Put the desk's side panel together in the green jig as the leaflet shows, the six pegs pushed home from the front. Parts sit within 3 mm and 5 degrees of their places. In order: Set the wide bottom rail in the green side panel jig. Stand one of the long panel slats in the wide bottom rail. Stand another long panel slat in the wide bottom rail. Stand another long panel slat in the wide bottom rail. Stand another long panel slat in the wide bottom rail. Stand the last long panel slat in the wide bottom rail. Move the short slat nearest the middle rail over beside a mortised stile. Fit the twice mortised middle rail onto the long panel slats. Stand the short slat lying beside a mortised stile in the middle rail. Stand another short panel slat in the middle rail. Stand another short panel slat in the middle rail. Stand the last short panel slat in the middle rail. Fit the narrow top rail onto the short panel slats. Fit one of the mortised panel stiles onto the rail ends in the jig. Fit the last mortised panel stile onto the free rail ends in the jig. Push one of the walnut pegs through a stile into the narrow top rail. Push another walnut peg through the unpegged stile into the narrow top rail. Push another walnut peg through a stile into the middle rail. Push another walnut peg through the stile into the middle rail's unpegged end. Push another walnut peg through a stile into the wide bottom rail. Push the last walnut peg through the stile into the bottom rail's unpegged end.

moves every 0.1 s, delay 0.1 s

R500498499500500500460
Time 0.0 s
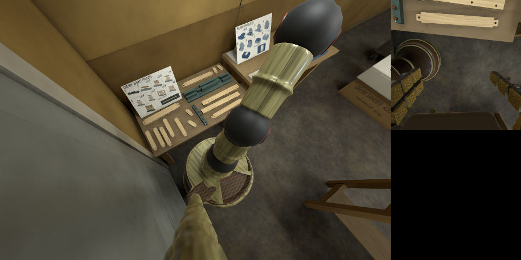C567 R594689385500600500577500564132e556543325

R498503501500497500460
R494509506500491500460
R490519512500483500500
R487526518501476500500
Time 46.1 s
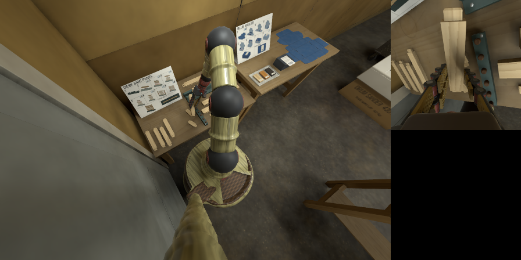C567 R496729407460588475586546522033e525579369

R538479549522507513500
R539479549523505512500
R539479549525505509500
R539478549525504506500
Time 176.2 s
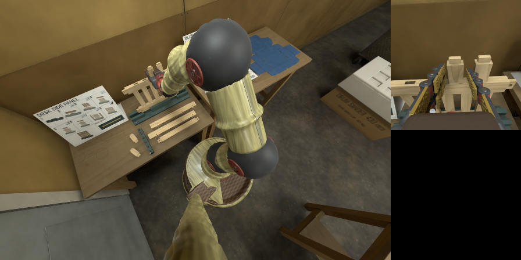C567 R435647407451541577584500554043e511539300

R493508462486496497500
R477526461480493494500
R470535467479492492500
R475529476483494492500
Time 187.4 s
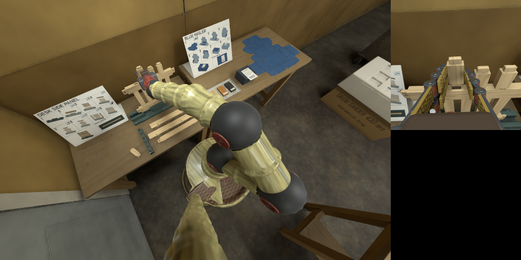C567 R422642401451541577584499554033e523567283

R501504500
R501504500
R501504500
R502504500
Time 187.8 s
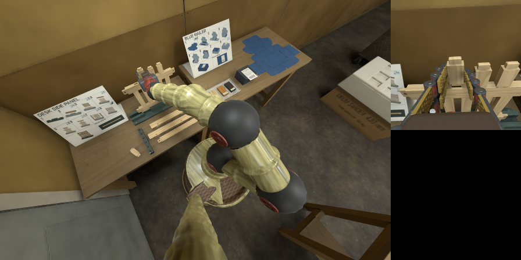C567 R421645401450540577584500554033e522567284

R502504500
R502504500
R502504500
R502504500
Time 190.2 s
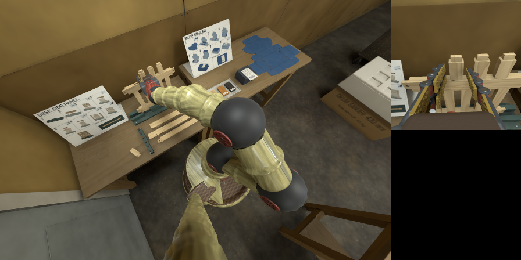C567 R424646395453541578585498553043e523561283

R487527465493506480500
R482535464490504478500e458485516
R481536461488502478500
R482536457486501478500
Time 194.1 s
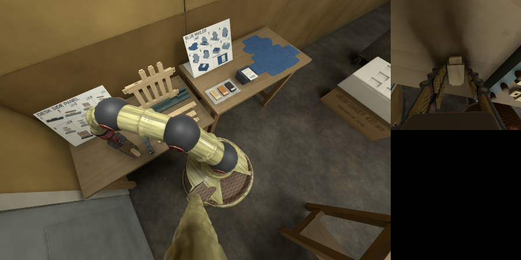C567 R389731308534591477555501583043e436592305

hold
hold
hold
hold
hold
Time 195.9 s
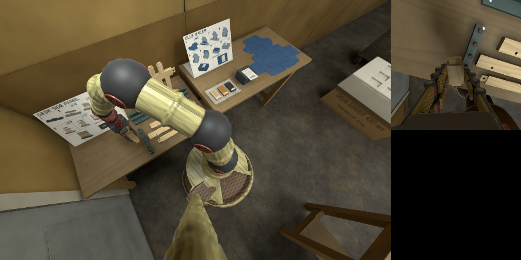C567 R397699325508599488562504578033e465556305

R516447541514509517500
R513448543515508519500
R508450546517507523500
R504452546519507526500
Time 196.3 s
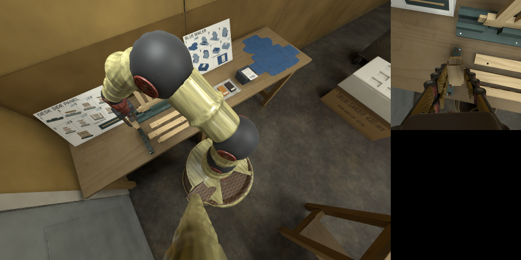C567 R403678342484599506570507571033e489541300

R503460540517506524500
R503467532515504519500
R503472529513504515500
R503474527512504514500
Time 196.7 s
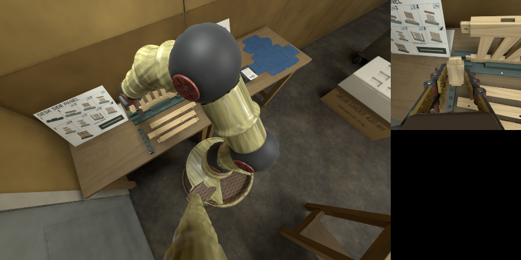C567 R404659361453582533573515567033e505537294

R504476523510504512500
R506478520509503510500
R505479520509503509500
R504481520509503509500
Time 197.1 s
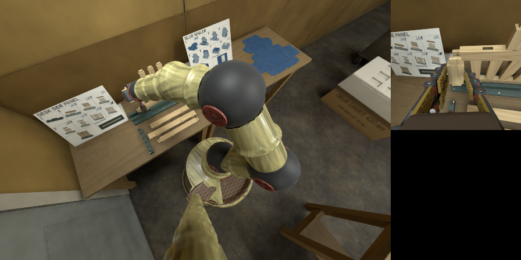C567 R405651370443568545573518566033e517547286

R504482519509504508500
R505482517508504505500e514532490
R505484515508504502500e504514497
R504485515508505501500e500504500
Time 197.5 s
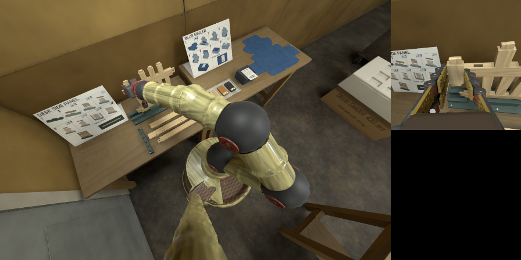C567 R406645378438556555574518565033e525564280

R504486515508505500500e498505501
R504482514508505501500e499502501
R505483514508505500500e496501502
R506487519510506498500e492502506
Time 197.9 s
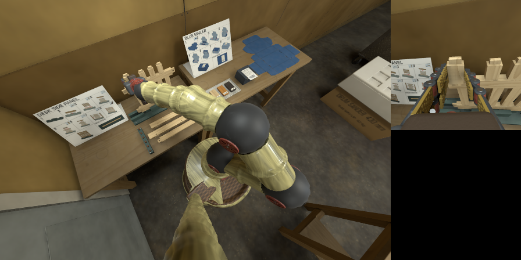C567 R408638384442548566578511561033e525564280

R506490523511508495500e487502509
R504499517508506496500e488503508
R503506507e491504505
R503506501e496504502
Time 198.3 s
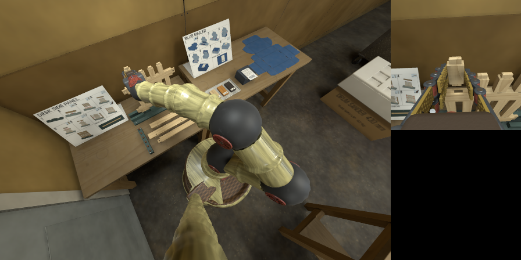C567 R409635392450541576584500555033e521565283

R503501499e497502501
hold
R501499500
hold
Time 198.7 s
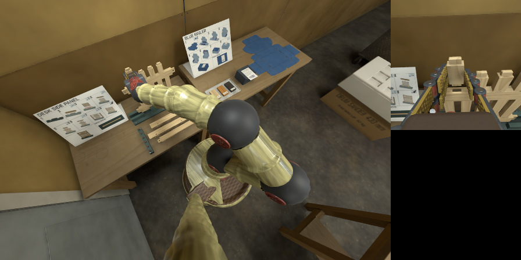C567 R410637393450541577584499554033e521565283

hold
hold
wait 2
R502499500
R502502500
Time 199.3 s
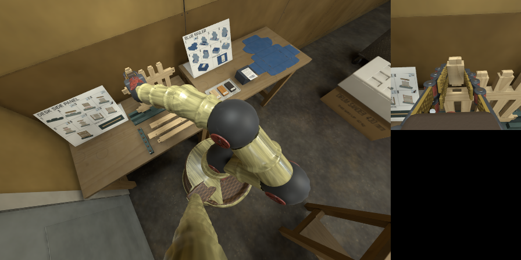C567 R410637393451541577584499554033e521565283

R501503500e497502503
R501504500501500501500e497502503
R501503501e497501503
R502505500e497501503
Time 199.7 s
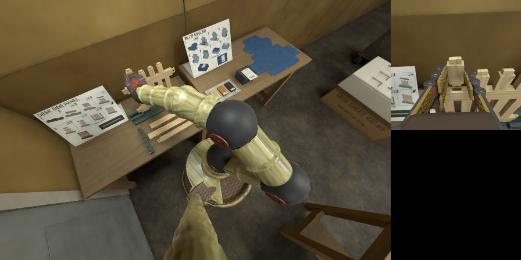C567 R410639393450540577584499554033e520566284

R502503500e497500503
R502504500e497500503
R501504501e496501504
R501504501e496501504
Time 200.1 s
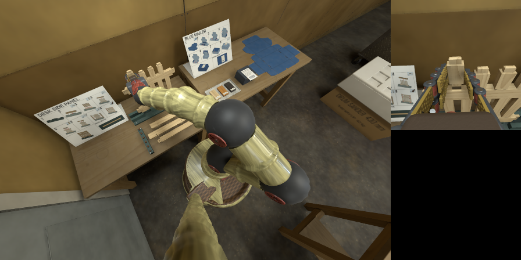C567 R410642393450540577584500554033e519567284

R501504500e496500503
R502504500
R502504500
R502504500
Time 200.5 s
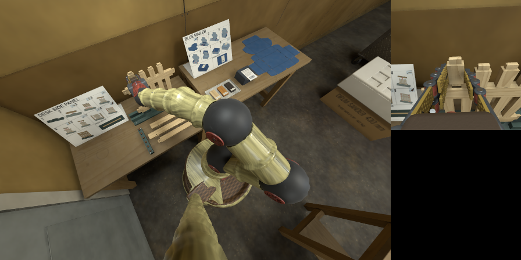C567 R410645393450540577584499554033e518567285

R502504500
R501504500
R501504500
R502505500499500500500
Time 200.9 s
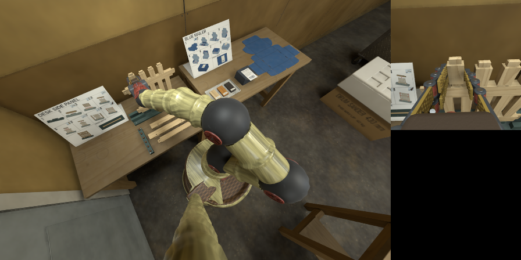C567 R409647393450540577584500554033e517568286

R502504500
R502504499
R502503499
hold
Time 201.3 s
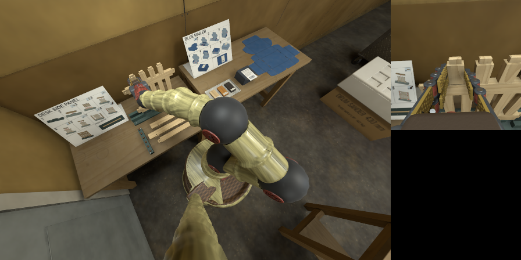C567 R410649393450540577584500555033e516568287

hold
R501498500
hold
hold
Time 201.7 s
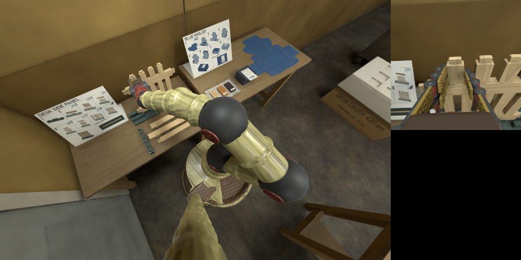C567 R409650393450540577584500554033e516568287

hold
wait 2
R502498500500500501510
hold
R502498500500500500500
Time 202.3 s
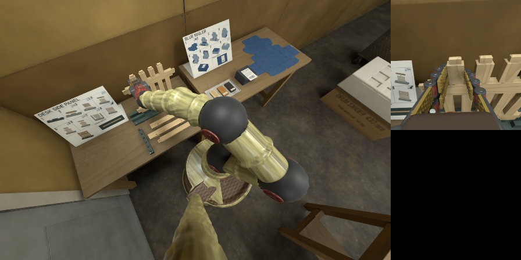C567 R410650393450540577584500554033e516568287

hold
hold
hold
R502497498
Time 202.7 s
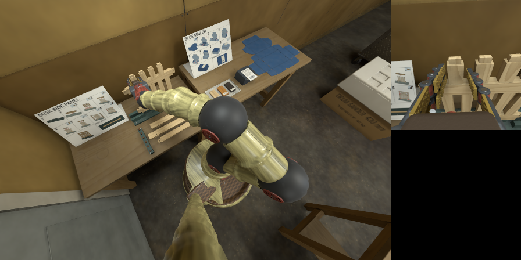C567 R410650393450540577584500554043e516568287

R506493493
R511489486500500499506
R519490478500499495500
R525497473500497488500
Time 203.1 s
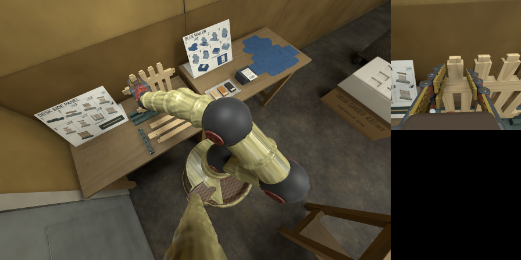C567 R412648390450541577584500555043e519566285

R530516475498494478500
R531534479497491470500
R531546482496488467500
R532548482494487466500
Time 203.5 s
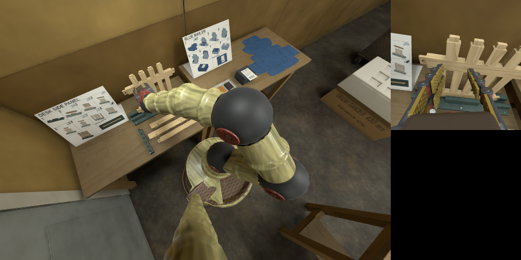C567 R422653381457554572576478562049e520553284

R534546481493485467500
R534546481491483469500
R535546481490481470500
R534546481488479472500
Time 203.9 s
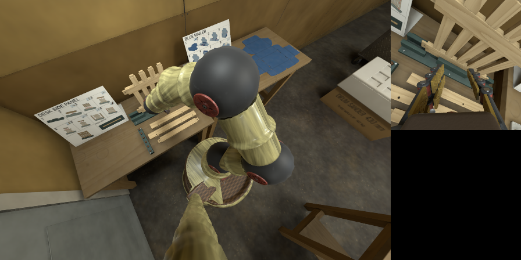C567 R436672373473576559545456578049e510541292

R532545481487479475500
R530543482486479479500
R528538484487480483500e474505534
R525533485487481487500
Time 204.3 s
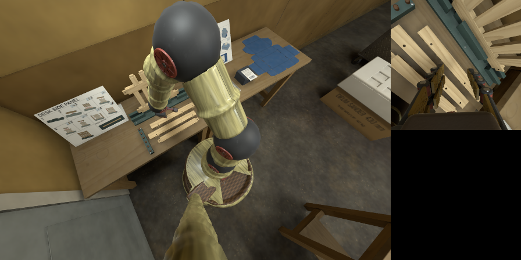C567 R448690365488592538503462593049e495535306

R524529485488482489500
R521527488489483491500
R517525490490484494500
R517522490490485496500
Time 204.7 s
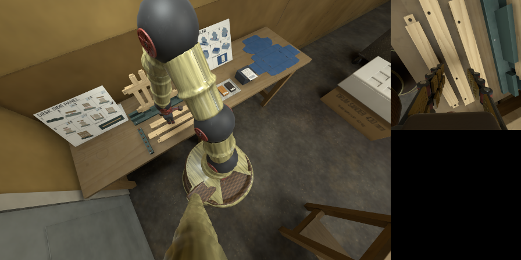C567 R457703359496598520474480595049e487537319

R518521489491485496500
R517524490491485497500
R514527491492485498500
R509523494495490500500e491521522
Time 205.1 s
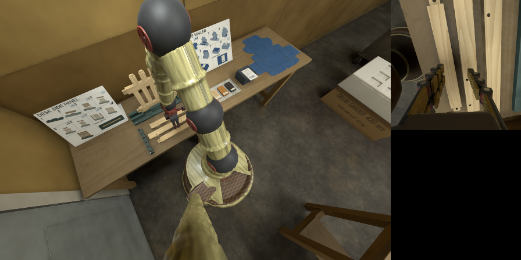C567 R464712355500600506454495589049e484543329

R505516497498495500500e494516513
R503507498e496509506
Re498505503
hold
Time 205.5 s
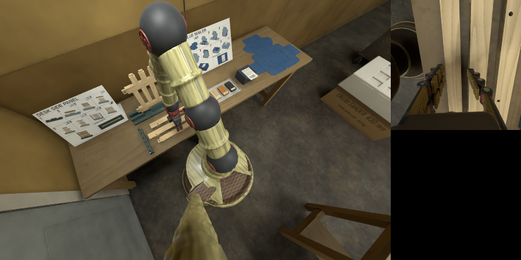C567 R467719353500600501446499584049e482548335

R501499500
hold
hold
hold
R502505498499500500500
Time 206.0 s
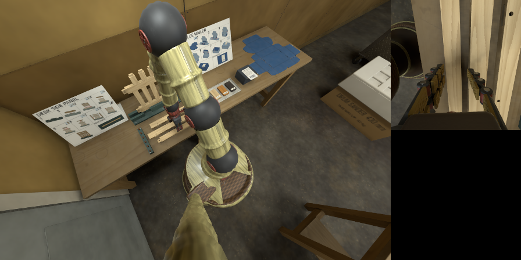C567 R467719353500600501445499584049e482548335

R504512496
R504516496
R503515497500499500500
R502513499
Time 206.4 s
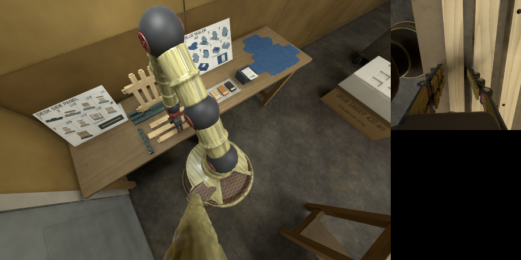C567 R467724352500600500446500584049e479552338

R502512499
R502510499
R502508499
R501504500
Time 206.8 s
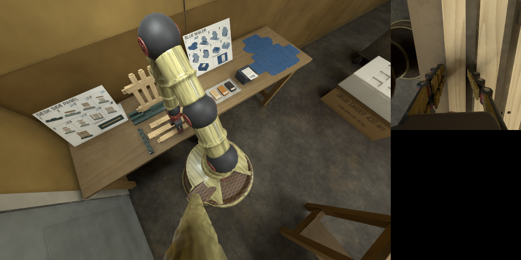C567 R468729352500600500445500583049e477557342

hold
R500499500
R501499499500500500481
hold
hold
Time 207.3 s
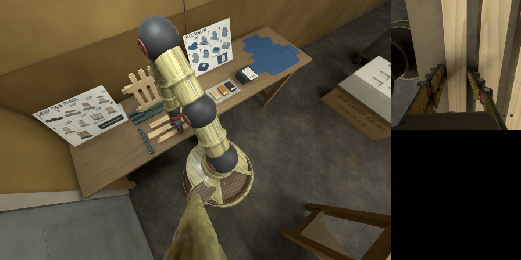C567 R468731351500600500445500583049e476558343

hold
hold
hold
hold
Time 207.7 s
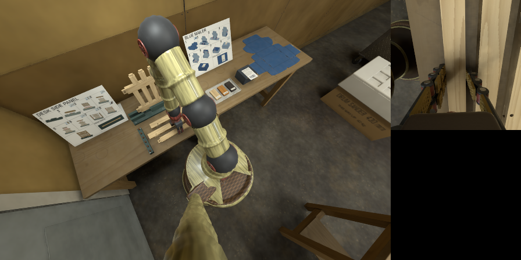C567 R468731351500600500445500583039e476558343

hold
hold
hold
R501488500500501501500
R499476501501503501500
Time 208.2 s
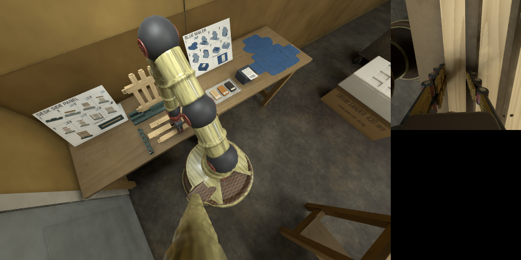C567 R468731351500600500445500583039e476558343

R494461504503511504500
R490454505506518507500
R488458507507520508500
R488469506506519508500
